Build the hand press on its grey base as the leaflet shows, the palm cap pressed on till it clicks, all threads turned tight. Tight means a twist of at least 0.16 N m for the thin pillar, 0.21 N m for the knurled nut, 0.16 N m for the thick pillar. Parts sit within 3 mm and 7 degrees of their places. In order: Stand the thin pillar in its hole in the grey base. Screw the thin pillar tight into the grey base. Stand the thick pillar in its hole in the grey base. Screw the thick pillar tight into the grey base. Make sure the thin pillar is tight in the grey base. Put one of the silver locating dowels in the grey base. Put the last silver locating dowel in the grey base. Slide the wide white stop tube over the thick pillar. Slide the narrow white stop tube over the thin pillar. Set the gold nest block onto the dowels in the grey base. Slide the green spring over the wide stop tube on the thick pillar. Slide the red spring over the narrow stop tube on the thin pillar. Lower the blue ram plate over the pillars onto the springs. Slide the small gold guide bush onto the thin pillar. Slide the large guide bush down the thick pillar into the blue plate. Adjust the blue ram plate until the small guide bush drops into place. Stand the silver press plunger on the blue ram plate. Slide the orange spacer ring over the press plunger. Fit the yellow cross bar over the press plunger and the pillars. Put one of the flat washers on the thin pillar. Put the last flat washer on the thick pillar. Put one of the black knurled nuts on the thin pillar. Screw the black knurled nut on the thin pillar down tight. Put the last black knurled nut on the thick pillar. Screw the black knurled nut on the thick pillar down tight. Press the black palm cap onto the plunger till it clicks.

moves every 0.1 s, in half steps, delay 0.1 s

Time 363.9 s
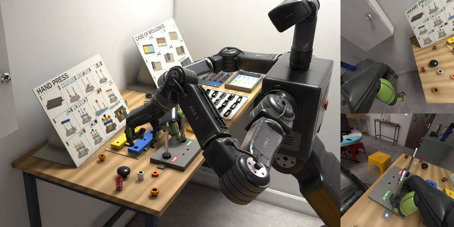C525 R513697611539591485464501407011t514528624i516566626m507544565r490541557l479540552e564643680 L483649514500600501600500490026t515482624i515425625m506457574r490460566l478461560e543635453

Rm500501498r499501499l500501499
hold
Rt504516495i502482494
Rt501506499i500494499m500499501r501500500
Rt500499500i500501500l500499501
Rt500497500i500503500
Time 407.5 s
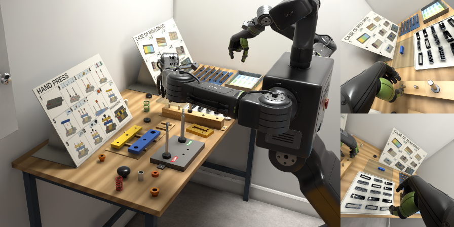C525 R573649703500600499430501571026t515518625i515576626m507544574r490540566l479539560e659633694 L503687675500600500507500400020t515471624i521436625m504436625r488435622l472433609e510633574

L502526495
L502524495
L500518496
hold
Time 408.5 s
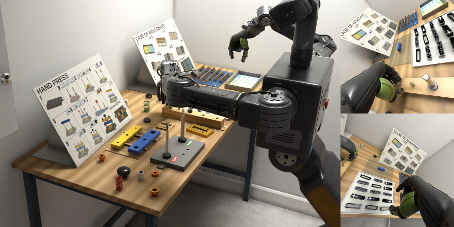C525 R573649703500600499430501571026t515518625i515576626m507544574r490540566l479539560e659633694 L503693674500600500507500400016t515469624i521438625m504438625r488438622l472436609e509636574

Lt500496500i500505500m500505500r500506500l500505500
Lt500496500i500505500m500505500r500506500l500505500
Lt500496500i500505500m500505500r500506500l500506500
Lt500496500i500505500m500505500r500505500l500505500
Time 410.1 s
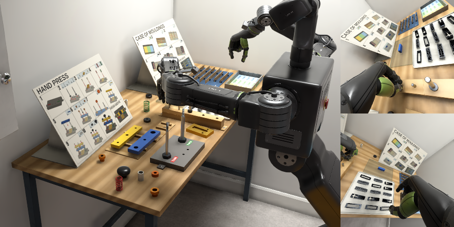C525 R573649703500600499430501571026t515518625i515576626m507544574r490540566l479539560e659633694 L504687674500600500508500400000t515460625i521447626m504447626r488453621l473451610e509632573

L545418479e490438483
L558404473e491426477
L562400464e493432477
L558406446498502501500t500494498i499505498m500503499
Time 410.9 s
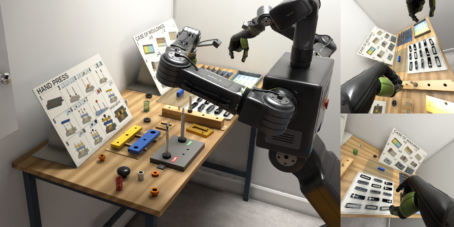C525 R573649703500600499430501571026t515518625i515576626m507544574r490540566l479539560e659633695 L521657652499600500503500400000t515460625i521447626m504447626r488453621l473451610e500612551

L498506370497514499500
L499508372497514499500
L499508372499514498500
L499508372499516498500e500520378
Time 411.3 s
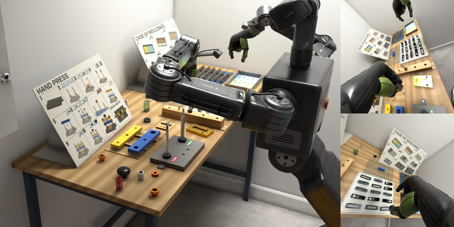C525 R573649703500600499430501571026t515518625i515576626m507544574r490540566l479539560e659634694 L521658625499600500493500400000t515460625i521447626m504447626r488453621l473451610e495615525

L497510373497516499500
L497534386497512499500
L497564406497510499500
L498594444
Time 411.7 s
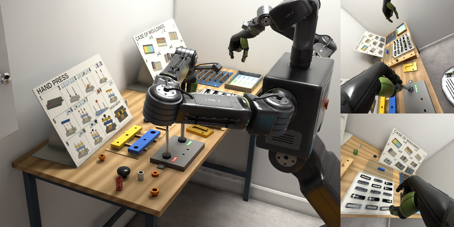C525 R573649703500600499430501571026t515518625i515576626m507544574r490540566l479539560e659634694 L520663600500600500484500401000t515460625i521447626m504447626r488453621l473451610e498622501

L497612479t500495499i500503499m500502499e502554477
L498608496e497546499
L497586499t500495498e499536503
L499556498t501494498i500504499
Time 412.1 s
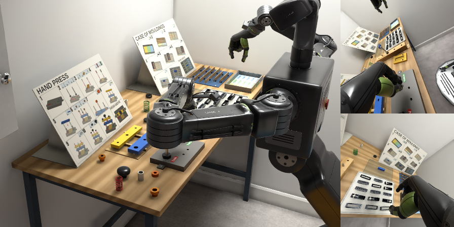C525 R573649703500600499430501571026t515518625i515576626m507544574r490540566l479539560e659634694 L520685596500600499482499402000t515461625i521447626m504447626r488453621l473451610e498632499

L499530498
L499512498t500495499
hold
Lt500495498
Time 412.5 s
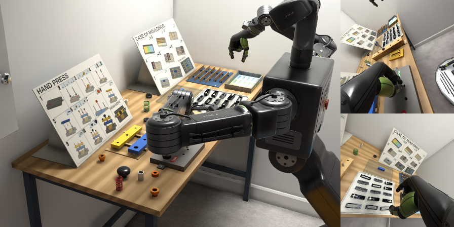C525 R573649703500600499430501571026t515518625i515576626m507544574r490540566l479539560e659634694 L520692596500600499482499402000t515460625i522448626m504447626r488453621l473451610e498634499

hold
hold
hold
hold
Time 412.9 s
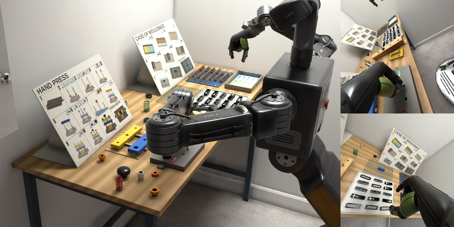C525 R573649703500600499430501571026t515518625i515576626m507544574r490540566l479539560e659634694 L520692596500600499482499402000t515460624i522448626m504447626r488453621l473451610e498634499

hold
hold
L499500498
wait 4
L503500501
L503502501
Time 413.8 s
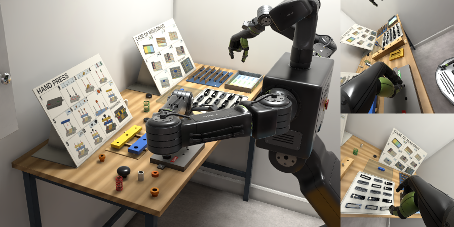C525 R573649703500600499430501571026t515518625i515576626m507544574r490540566l479539560e659634694 L520692596500600499482499402000t515460624i522448626m504447626r488453621l473451610e498634499

L502506499
L501506497
L501504497
L499502498
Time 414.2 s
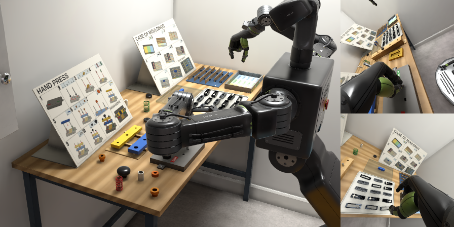C525 R573649703500600499430501571026t515518625i515576626m507544574r490540566l479539560e659634694 L520693596500600499482499402000t515460624i522448626m504447626r488453621l473451610e498635499

L499502498
L501504497
L499498498
hold
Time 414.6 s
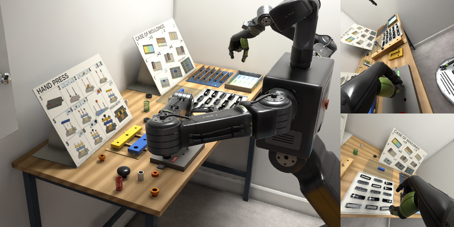C525 R573649703500600499430501571026t515518625i515576626m507544574r490540566l479539560e659634694 L520693596500600499482499402000t515460624i522448626m504447626r488453621l473451610e498635500

L499498498
hold
hold
hold
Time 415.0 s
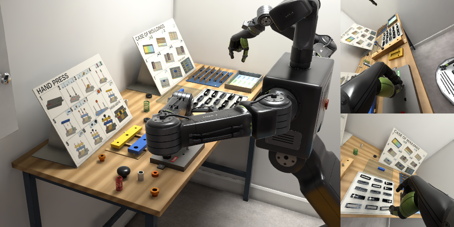C525 R573649703500600499430501571026t515518625i515576626m507544574r490540566l479539560e659634694 L520693596500600499482499402000t515460624i522448626m504447626r488453621l473451610e498635500

L501498497
L501496497
L501494497
L500494500
hold
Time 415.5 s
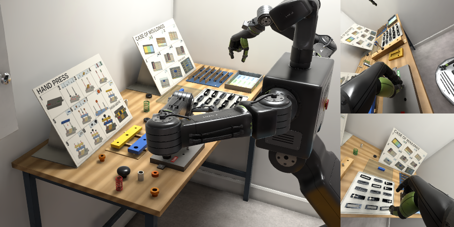C525 R573649703500600499430501571026t515518625i515576626m507544574r490540566l479539560e659634694 L520693596500600499482499402000t515460624i522449626m504447626r488453621l473451610e498635500

L498500501
L499502498
hold
L501502497
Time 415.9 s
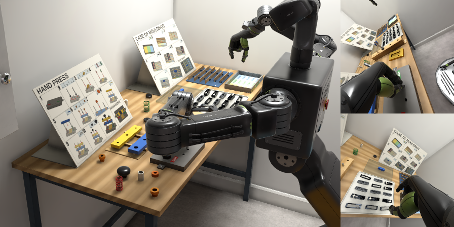C525 R573649703500600499430501571026t515518625i515576626m507544574r490540566l479539560e659634694 L520693596500600499482499402000t515460624i522449626m504447626r488453621l473451610e498635500

L499504498t500495499
L499504498
L499506498
L501508497
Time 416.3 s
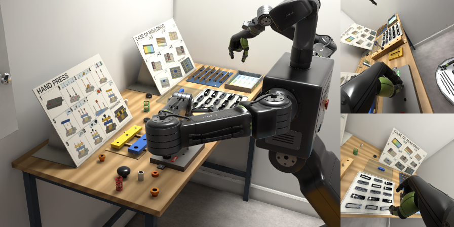C525 R573649703500600499430501571026t515518625i515576626m507544574r490540566l479539560e659634694 L520694596500600499482499402000t515459624i522448626m504447626r488453621l473451610e498636500

L501510497
L499510498
L499496498
hold
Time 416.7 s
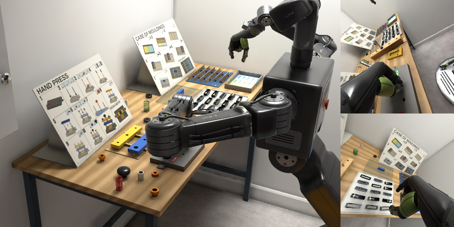C525 R573649703500600499430501571026t515518625i515576626m507544574r490540566l479539560e659634694 L520695596500600499482499402000t515459624i522449626m504447626r488453621l473451610e498636500

hold
hold
hold
hold
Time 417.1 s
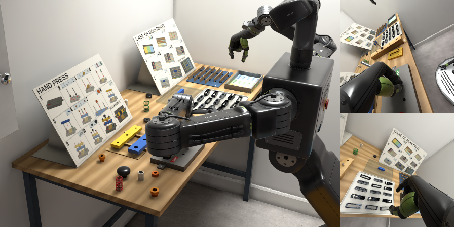C525 R573649703500600499430501571026t515518625i515576626m507544574r490540566l479539560e659634694 L520695596500600499482499402000t515459624i522449626m504447626r488453621l473451610e498636500

Lt500495498
Lt500500499i499498499m500498499r499494501l499495500
Lt500507500i500491500m500492500r499486501l499489500
Lt500511500i500490500m500492499r500484500l499485500
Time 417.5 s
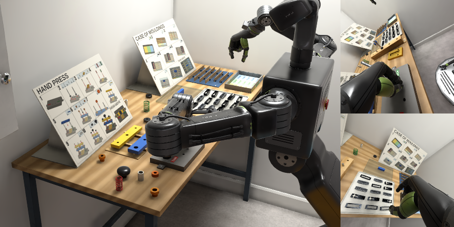C525 R573649703500600499430501571026t515518625i515576626m507544574r490540566l479539560e659634694 L520695596500600499482499402000t515460624i521447625m504446626r487450622l472449609e498636500

Li500489500m500491500l500490500
Li500494500l500493500
Lm500497500l501496500
hold
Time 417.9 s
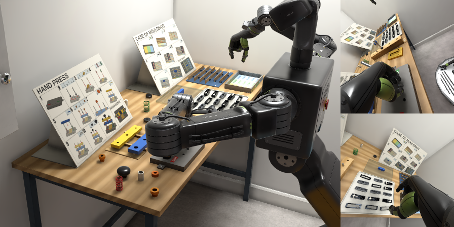C525 R573649703500600499430501571026t515518625i515576626m507544574r490540566l479539560e659634694 L520695596500600499482499402019t515470624i521436625m504436626r487436622l472436610e498636500

L501496497
L501486497
L501468497
L499442498
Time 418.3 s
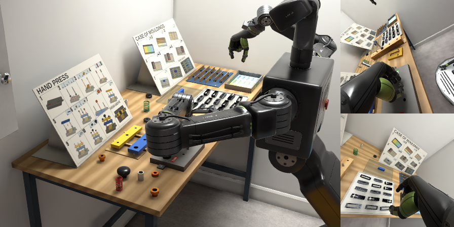C525 R573649703500600499430501571026t515518625i515576626m507544574r490540566l479539560e659634694 L520693596500600499482499402019t515470624i521436625m504436625r487436622l473434610e498635500

L502418499
L502394499
L503382496e504438498
L503394496500502500500
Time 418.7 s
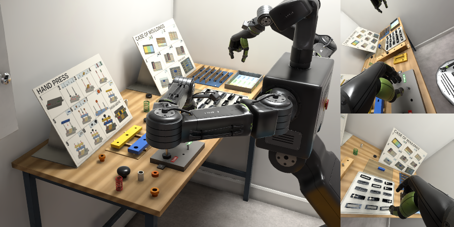C525 R573649703500600499430501571026t515518625i515576626m507544574r490540566l479539560e659634694 L520674596500600499482499402019t515470624i521436625m504436625r487436622l473434610e498625499

L501422497
L501460497
hold
hold
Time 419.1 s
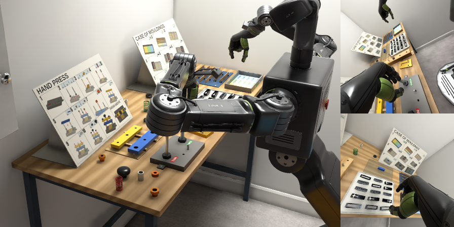C525 R573649703500600499430501571026t515518625i515576626m507544574r490540566l479539560e659634694 L521661596499600499481499402019t515470624i521436625m504436625r487436622l473434610e499620500

hold
hold
L498478514500498500500r500499500
L497462535502496499500
L491468571502492499500
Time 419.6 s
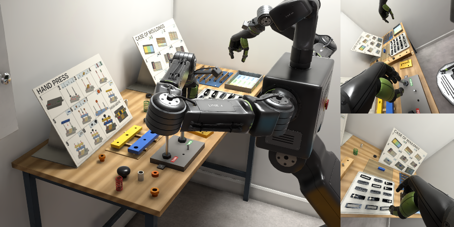C525 R573649703500600499430501571026t515518625i515576626m507544574r490540566l479539560e659634694 L520658599500600499482499402019t515470624i521436625m504436625r487436622l473434610e498618503

L488488601500488500500
L489498616500488500500e488478614
L488498619501488502500e496480613
L487496617503488501500e504486611
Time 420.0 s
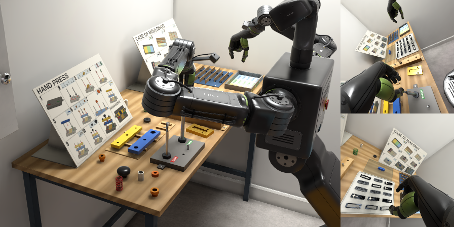C525 R573649703500600499430501571026t515518625i515576626m507544574r490540566l479539560e659634694 L518656620501600499490499401019t515470624i521436625m504436625r487435622l473434610e495613526

L488498614503486501500e512492609
L488498614503486501500e520494608
L489498616503488501500e528496611
L487500617503488501500
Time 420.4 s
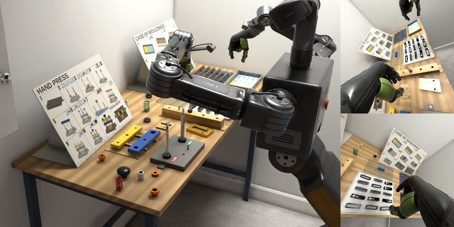C525 R573649703500600499430501571026t515518625i515576626m507544574r490540566l479539560e659634694 L515656646501600499499499400019t515470624i521436625m504436625r487435622l473434610e499612550

L487508612503488501500
L489540589503490501500
L492576562504492503500
L494602529
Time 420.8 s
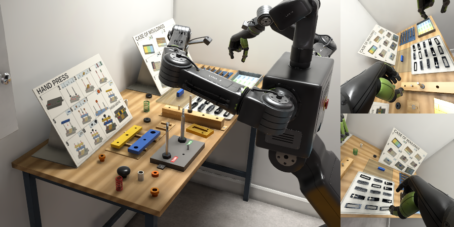C525 R573649703500600499430501571026t515518625i515576626m507544574r490540566l479539560e659633694 L513662668501600499506499400019t515470624i521436625m504436625r487435622l473433610e507618568

L496610506
L498592496e496562506
L498564496
L501534497
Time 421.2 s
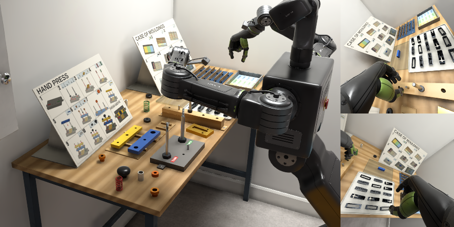C525 R572649703500600499430501571026t515518625i515576626m507544574r490540566l479539560e659633694 L513682670500600500508500400019t515470624i521436625m504436625r487435622l473433610e506630569

L501514497
L501502497
hold
L501498497
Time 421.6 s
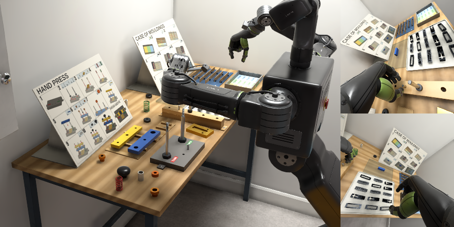C525 R573649703500600499430501571026t515518625i515576626m507544574r490540566l479539560e659633694 L513686670500600501508501400019t515470624i521436625m504436625r487435622l473433610e506631569

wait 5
L503496496
hold
hold
hold
L502506495
L503514492498500501500e501516502
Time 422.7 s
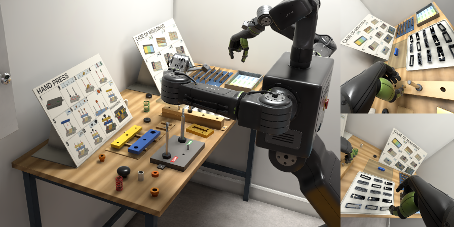C525 R573649703500600499430501571026t515518625i515576626m507544574r490540566l479539560e659633694 L513685670500600501508501400019t515470624i521436625m504436625r487435622l473433610e506631569

L504522489e501532502
L503524492
L502522495
L500522496
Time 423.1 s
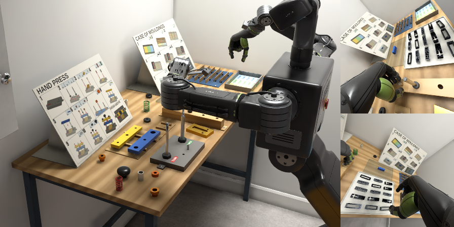C525 R572649703500600499430501571026t515518625i515576626m507544574r490540566l479539560e659633694 L513690669500600500508500400019t515470624i521436625m504436625r487435622l473433610e506637569

hold
hold
hold
Lt500496500i500505500m500505500r500505500l500505500
L501498497
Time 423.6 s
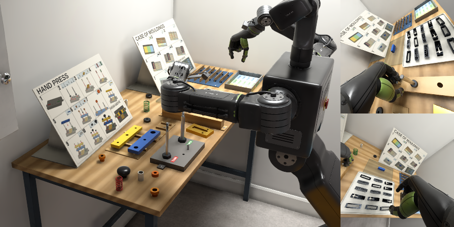C525 R573649703500600499430501571026t515518625i515576626m507544574r490540566l479539560e659633694 L513693669500600500508500400019t515470624i521436625m504436625r487435622l473434610e506638569

Lt500496500i500506500m500505500r500505500l500506500
Lt500496500i500506500m500505500r500505500l500506500
Li500504500m500505500r500505500l500506500
Lt499497500i500500499m500505500r500505500l500506500
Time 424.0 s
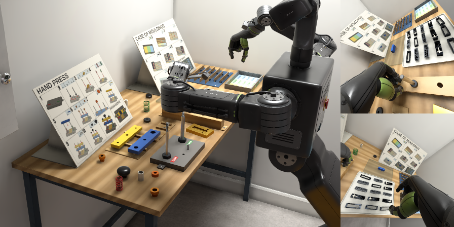C525 R573649703500600499430501571026t515518625i515576626m507544574r490540566l479539560e659633694 L513693669500600500508500400008t516465624i522442626m504442626r487442622l472441610e506638569

Lt499496500m500506500r500506500l500505500
Lt500496500
Lt500496500
Lt500496500i499500500
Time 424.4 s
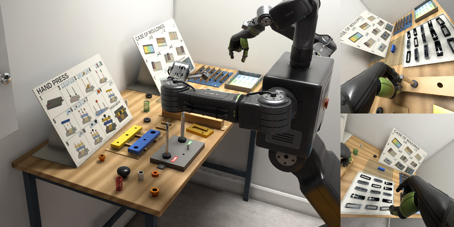C525 R573649703500600499430501571026t515518625i515576626m507544574r490540566l479539560e659633694 L513693669500600500508500400001t515461624i522441625m504448626r487448622l472447610e506638568

Lt500499500m500502499r500502500l500501500
Lt501496498i499502499
Li500503499m501502499
Lt500496498i500504499m501503499r500502500l500502500
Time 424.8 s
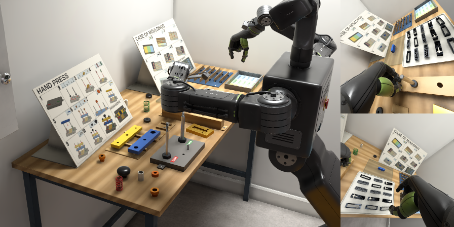C525 R573649703500600499430501571026t515518625i515576626m507544574r490540566l479539560e659633694 L513693669500600500508500400000t515458624i521441625m504449625r487450622l472448610e506638568

Lt500498499
L501492497t500498500i500503500
L501480497
L501466497m500501500
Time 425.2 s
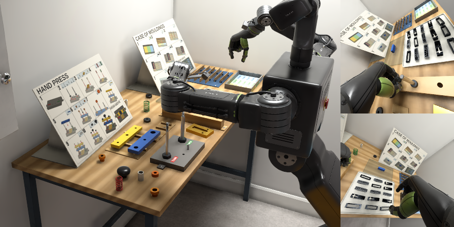C525 R573649703500600499430501571026t515518625i515576626m507544574r490540566l479539560e659633694 L513692669500600500508500400000t516459624i521442625m504451625r487452622l472450610e506637568

L501456497
L501438497
L501414497499500498500
L503392496e504442505
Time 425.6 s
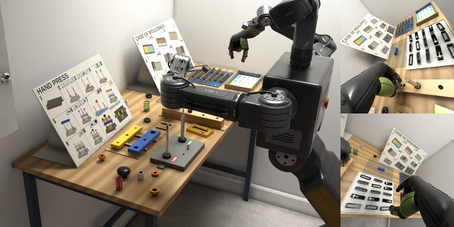C525 R573649703500600499430501571026t515518625i515576626m507544574r490540566l479539560e659633694 L513681669500600500508500400000t516459624i521442626m504451626r487452622l472450610e505631568

L503378496e509432505
L504384476t500496499e500428482
L507406439e483438450
L503440403i500503499m500502499e466460419
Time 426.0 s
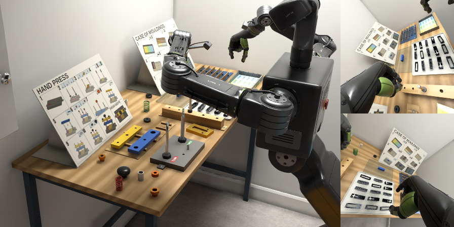C525 R573649703500600499430501571026t515518625i515576626m507544574r490540566l479539560e659634695 L514658666500600500508500400000t516458624i521442626m504451626r487452622l472450610e504616564

L503474381t500495499i500504499e459482395
L503492372r500501500
L506500369l500501500
L507500370m500503499
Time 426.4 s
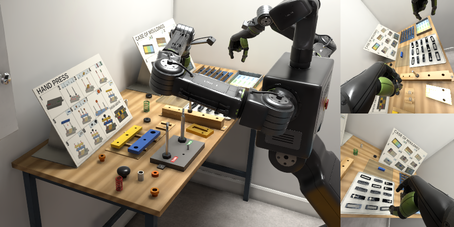C525 R572649703500600499430501571026t515518625i515576626m507544574r490540566l479539560e659634694 L514652641500600500508500400000t516457624i522442626m504451625r487452622l472450610e496614540

L507502370
L507502370497500499500e500506383
L506500369e510506378
L507504370e520512375
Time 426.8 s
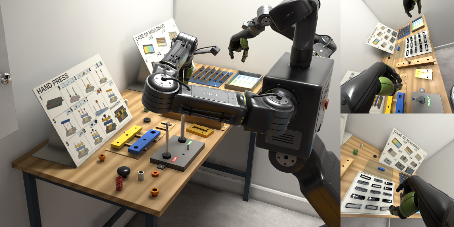C525 R573649703500600499430501571026t515518625i515576626m507544574r490540566l479539560e659634694 L515652614500600500508500400000t516457624i522443626m504452625r487453622l472451610e496616514

L505512371
L505538394
L502580430
L500614467497500499500
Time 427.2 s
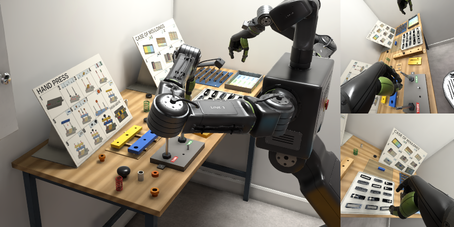C525 R573648703500600499430500571026t515518625i515576626m507544574r490540566l479539560e659634694 L517658590500600500508500400000t516457624i522443626m504453625r487453622l472451610e502623491

L498626487t500497499i499503499
L498616496e504550494
L499600498t500496499e502538495
L501572497i500504499
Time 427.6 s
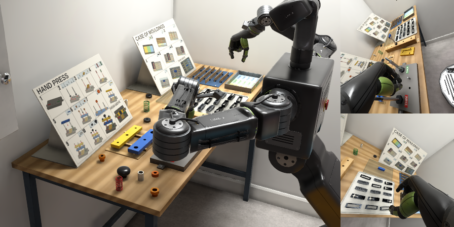C525 R573649703500600499430501571026t515518625i515576626m507544574r490540566l479539560e659634694 L517683587500600499508498400000t516457624i521443626m504453625r487453622l472451610e503634489

L501542497t500495498
L499520498t500496499
Lt500497499i499503499
L500502500
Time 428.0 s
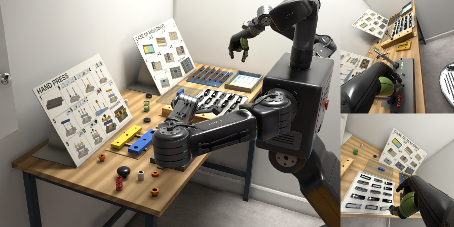C525 R573649703500600499430501571026t515518625i515576626m507544574r490540566l479539560e659634694 L517691587500600499508499400000t516457624i522443626m504453625r487453622l472451610e503637489

hold
hold
hold
hold
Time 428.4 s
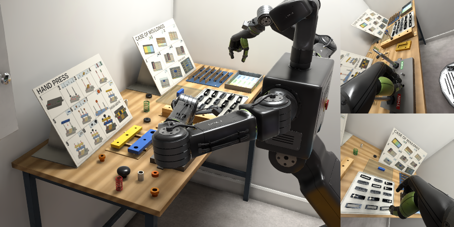C525 R573649703500600499430501571026t515518625i515576626m507544574r490540566l479539560e659634694 L517692587500600499508499400000t516457624i521443626m504453625r487453622l472451610e503637489

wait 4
L499500498
hold
hold
L499498498
hold
hold
L498500501
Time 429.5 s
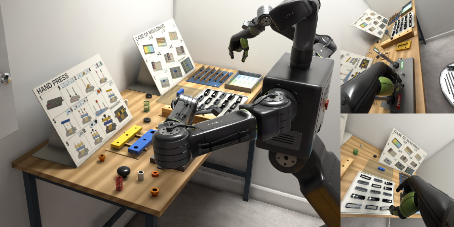C525 R573649703500600499430501571026t515518625i515576626m507544574r490540566l479539560e659634694 L517692587500600499508499400000t516457624i521443626m504453625r487453622l472451610e503637489

L498504501
L499506498
L499504498
L499502498
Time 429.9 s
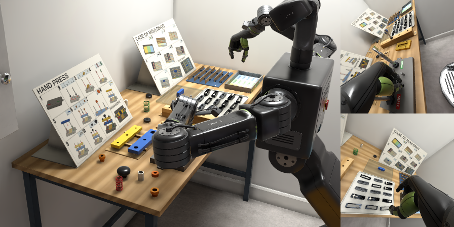C525 R573649703500600499430501571026t515518625i515576626m507544574r490540566l479539560e659634694 L516693587500600499508499400000t516457624i521443626m504453625r487453622l472451610e503638489

L502502499
L501504497
hold
L499498498
